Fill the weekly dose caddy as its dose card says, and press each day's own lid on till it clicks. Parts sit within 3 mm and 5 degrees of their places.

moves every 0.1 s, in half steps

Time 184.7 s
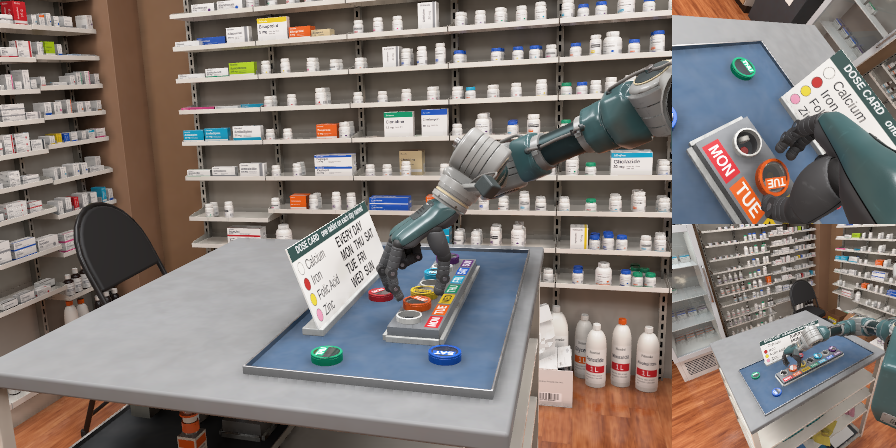C512 R529577501500600500400500491052t515513624i524580626m506579625r490542557l478541552e578545582

R509484438i499505500r500498507l501498506
R511496415t500499500e452516430
R514504401r500500504l500499503e451518417
R515510397r500500502l500500502e456520408
R514512401r500500502l500500502e464522409
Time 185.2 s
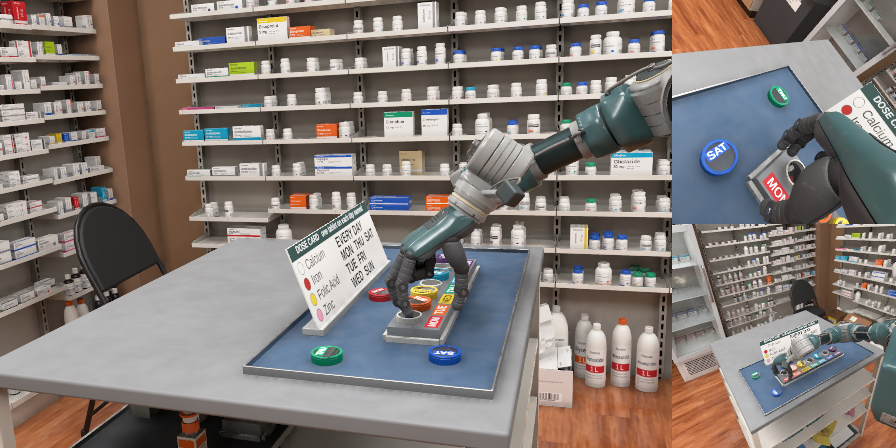C512 R531576481500600500400500491057t515510624i523582625m506583625r490541564l478539558e567549563

R514516407e472518416
R513520428
R509522450r500499501
R506516477
hold
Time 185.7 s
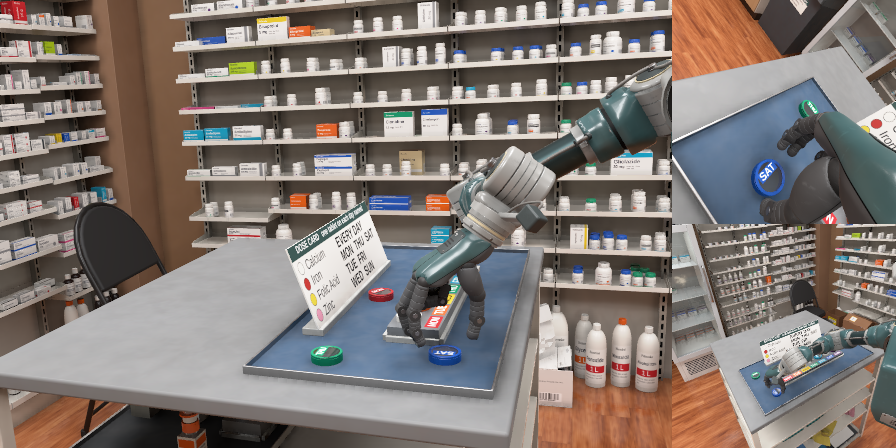C512 R534581465500600500400500491057t515510624i523582625m506583625r490540566l478539559e563553548

hold
R503500499
hold
hold
R500514500
R499528502
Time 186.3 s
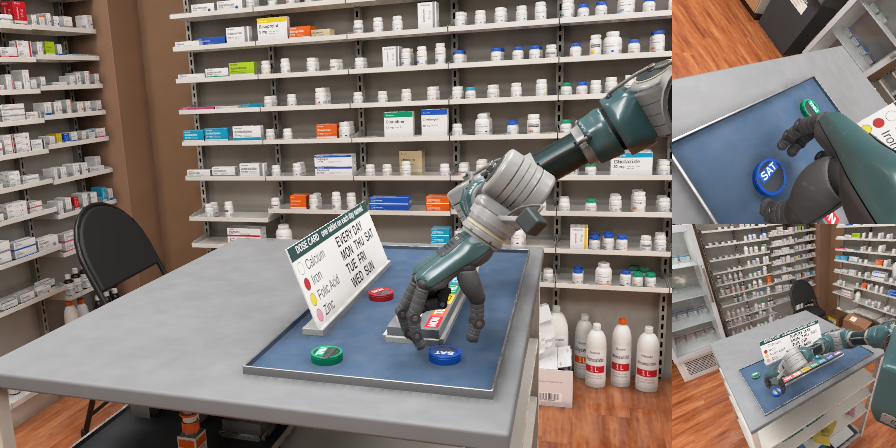C512 R534583465500600500400500491057t515510624i523582625m506583625r490540566l478539559e563554549

R499534502
R502528501
R503516499
hold
hold
R503502499t500505500i500495500m500495500
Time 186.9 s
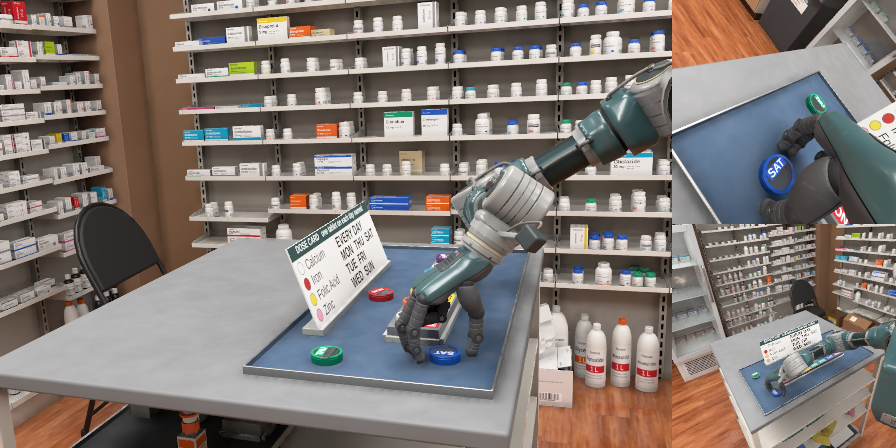C512 R533587465499600500400499491057t515510624i523582625m506583625r490540566l478539559e565556550

R503500499
R503498499t500505500m500495500
Rt500504500i500495500m500495500
Rt500504500i500495500m500495500
R503500499t500504500i500495500m500495500
